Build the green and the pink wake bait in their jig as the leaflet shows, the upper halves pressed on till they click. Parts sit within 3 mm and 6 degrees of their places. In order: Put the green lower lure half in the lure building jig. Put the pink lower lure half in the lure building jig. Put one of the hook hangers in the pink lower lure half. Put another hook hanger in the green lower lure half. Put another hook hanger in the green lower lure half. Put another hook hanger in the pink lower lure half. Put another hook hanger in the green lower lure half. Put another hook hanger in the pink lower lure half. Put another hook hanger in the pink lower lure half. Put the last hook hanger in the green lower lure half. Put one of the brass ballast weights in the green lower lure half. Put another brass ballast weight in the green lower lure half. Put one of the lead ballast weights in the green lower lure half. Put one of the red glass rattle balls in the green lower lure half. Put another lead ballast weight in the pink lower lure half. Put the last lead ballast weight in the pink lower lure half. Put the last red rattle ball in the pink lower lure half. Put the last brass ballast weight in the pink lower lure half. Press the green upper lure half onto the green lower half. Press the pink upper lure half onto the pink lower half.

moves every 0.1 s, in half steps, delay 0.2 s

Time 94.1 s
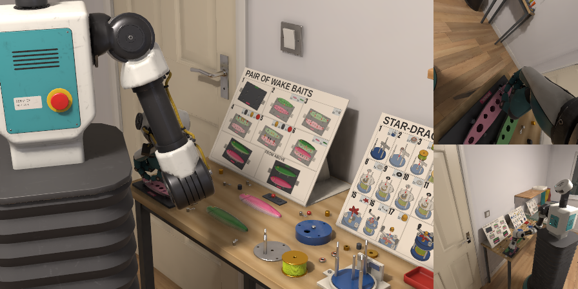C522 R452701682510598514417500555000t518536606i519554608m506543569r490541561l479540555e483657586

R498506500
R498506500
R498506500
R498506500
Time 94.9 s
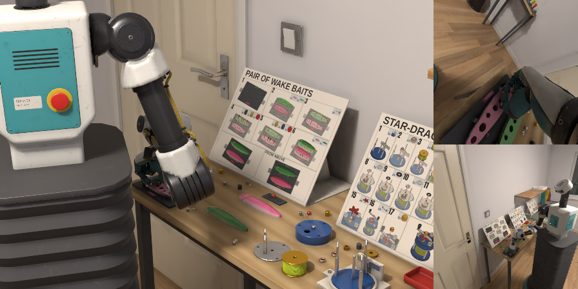C522 R453704681510598514416500554000t518536606i519554608m506543569r490541561l479540555e483657586

Rt500501500i500499500
Rt500499500i500501500
Rt501496500i500503500
Rt500495501i499505500
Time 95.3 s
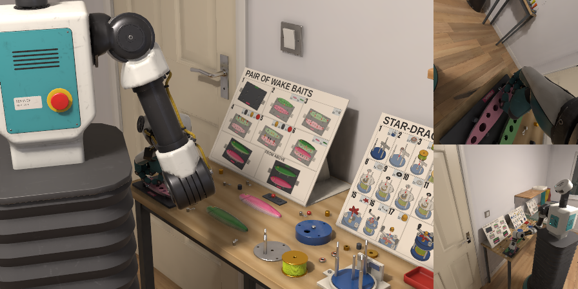C522 R453704681510598515416500554000t517536606i519554608m506543569r490541561l479540555e483657586

Rt500498500i499506500m500500502r500500502l500500502
Rl500499502
Rm500500502l500499503
R498496502m500500502r499500502
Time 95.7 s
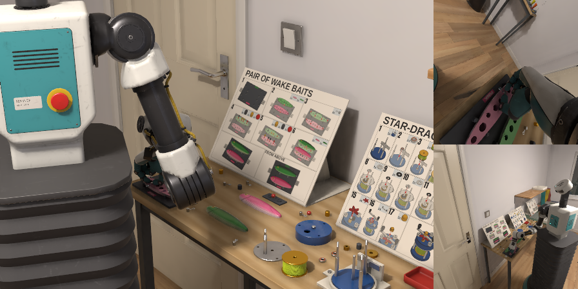C522 R453704681510598515416500554004t518532607i518559608m506543569r491541561l479540555e483657586

R498490502m500500502l500500502
R500484502500498500500m500500502r500500502
R511482511498492502500m500500502
R525484524496484504500r500499501
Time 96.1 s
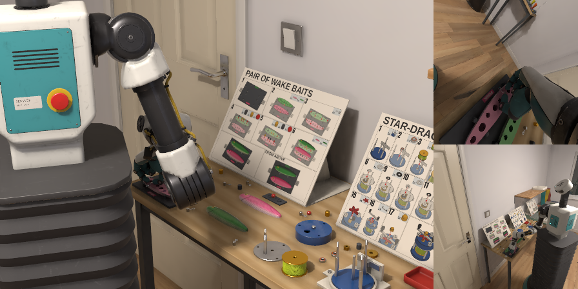C522 R453703682510598515416500554004t518533606i518561608m506543572r490541564l478539558e483657586

R538490536494476504500r500499501
R546496541492474503500
R547496545490472503500
R547496545490472503500
